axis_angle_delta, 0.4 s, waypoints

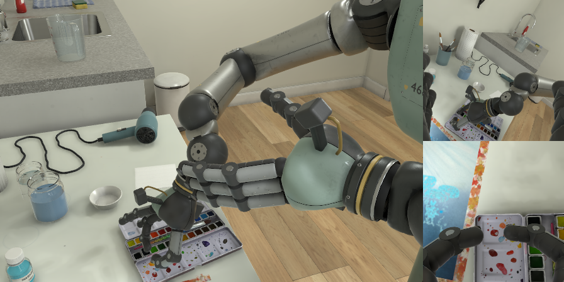R 592 -149 55, 56 14 -82, 23 -97 -1, 20, tips 0 -19 128, 23 101 130, 0 18 130, -23 102 130. L 493 32 400, 48 -87 -7, -80 -47 37, 126, tips 0 76 145, 23 -74 147, 0 -74 147, -23 -74 147. Camera 647 400 630, -27 -82 -51, -95 32 0

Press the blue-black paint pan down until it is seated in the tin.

right position: 0.0 0.6 0.2; rotation: 0.97 0.10 0.21 0.5; gripper: 2.0; thumb: 0.0 -0.1 0.2; index: 0.0 0.1 -0.1; middle: 0.0 0.1 0.1; ring: 0.0 0.1 0.0
left position: 0.0 -0.1 0.0; rotation: 0.59 -0.80 -0.07 0.1
